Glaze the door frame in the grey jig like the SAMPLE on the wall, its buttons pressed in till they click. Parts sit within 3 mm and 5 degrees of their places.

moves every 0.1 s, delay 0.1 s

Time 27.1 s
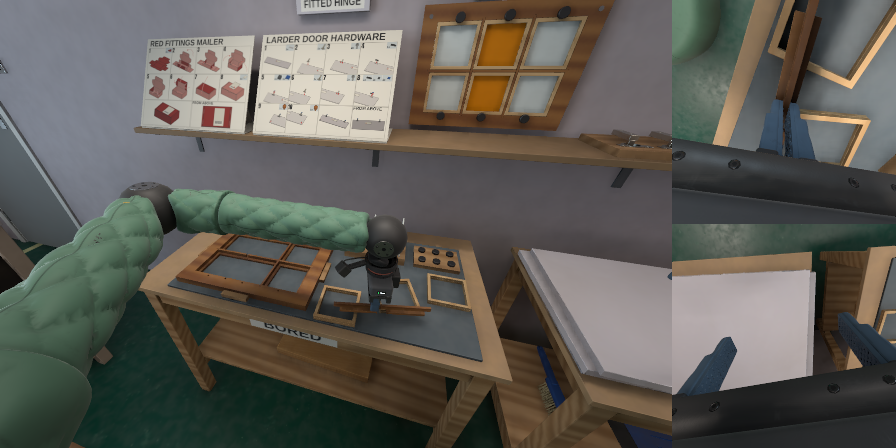C532 R646571323500600500401500511110e691558213 L518626359498600503504497600005e396563371 E506532

L452500526503481502500
L451500526503481502500e460497482
Re500495502 L451499526503482502500e463495482
L453499525503482502500e464496482
L452501525503482502500e466500481
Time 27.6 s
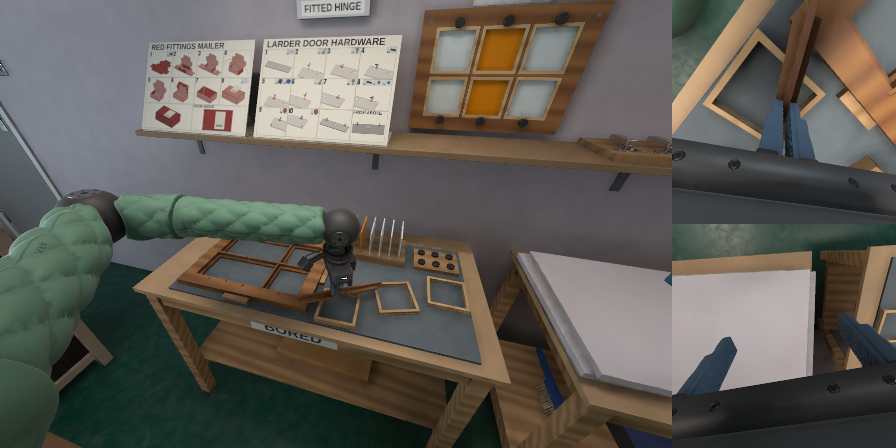C532 R646573323500600500401500511110e691558213 L492628373493600507470491595005e373562362 E506532

L454496526503482502500e468499481
L452498526503482502500e469499480
L453499525503482502500e472498481
L453499524503482502500e476499482
L453499525502482502500e477501482
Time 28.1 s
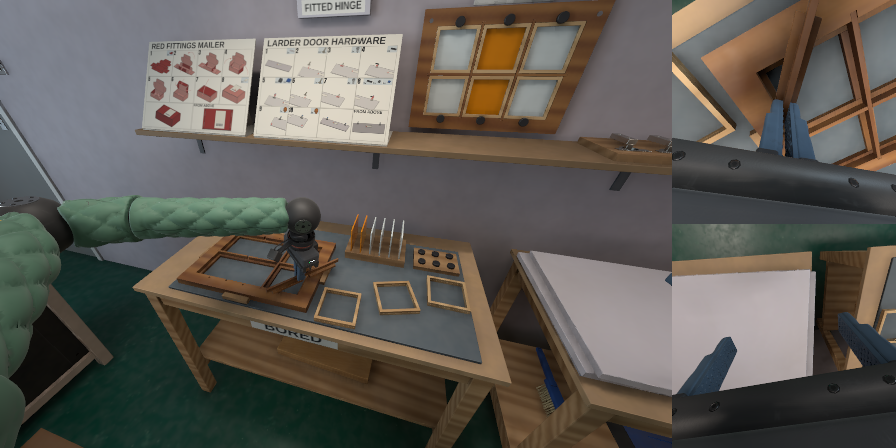C532 R646572323500600500401500511110e691558213 L467628387487599508440486579005e355561350 E506532

L453498526503482501500e478497482
L453499525503482501500
L452499525503482502500
L454498524503482502500
L452499525503482502500
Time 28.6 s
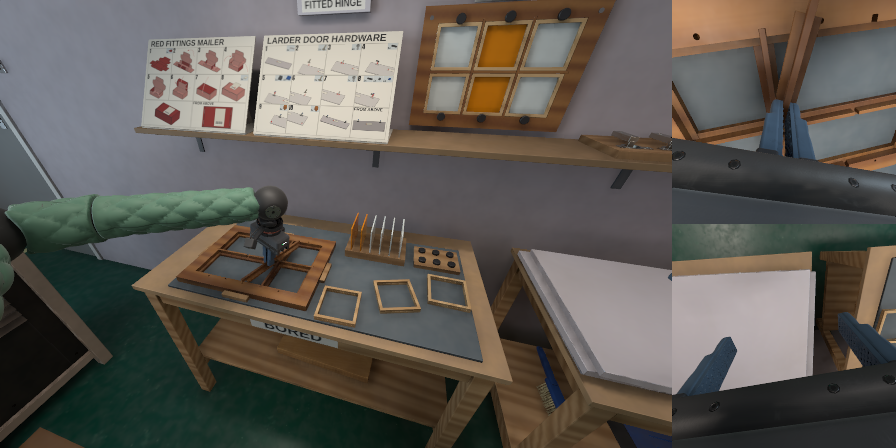C532 R646571323500600500401500511110e691558213 L443626401482598508418481554005e342559340 E506532

L453500524503482502500e488498488
L458502522503484502500
L467505517502487501500
L479510510501492501500
L491512504
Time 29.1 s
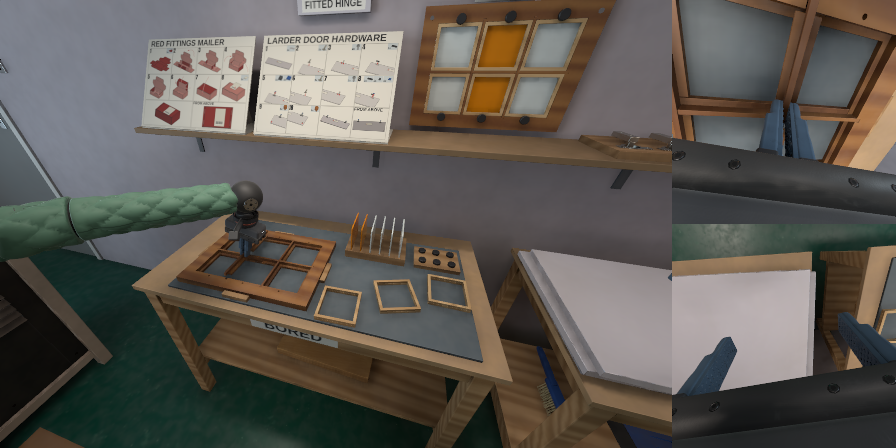C532 R647571323500600500401500511110e691558213 L422628413477597505407477527005e336559333 E506532

L498508501
hold
hold
hold
L500501499
L500502499501499500500
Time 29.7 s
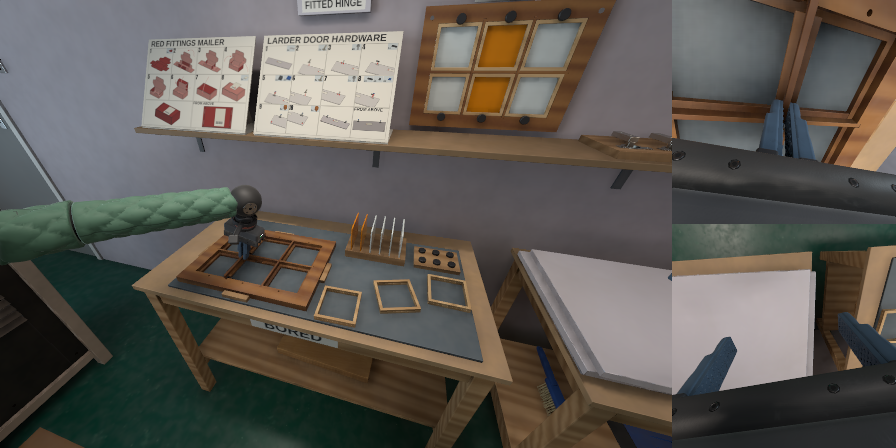C532 R647571323500600500401500511110e691558213 L421631413477597506407476527005e336561332 E506532

L501502500
L501501501500500499500
L501501501500500497500
L501501500500500495500
L501502499499500492500
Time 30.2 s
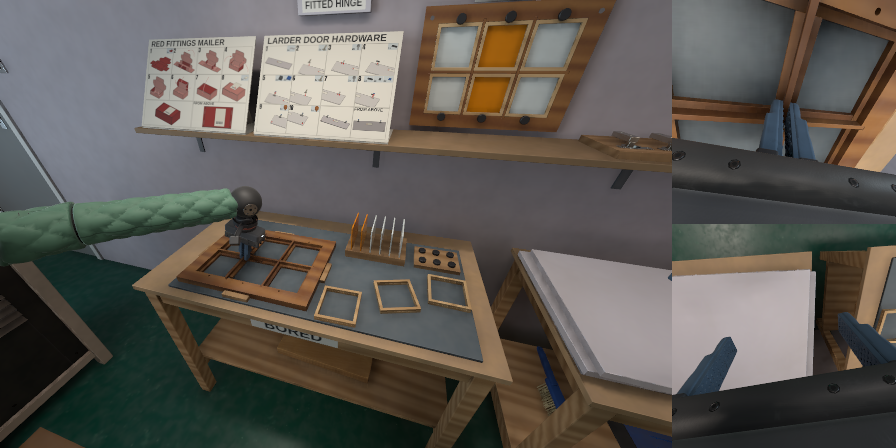C532 R647571323500600500401500511110e691558213 L421633414480598505406479526005e335562332 E506532

L501503499497500488500
L500504498496500486500
L499504497496500487500
L499505498498500492500
L500504500
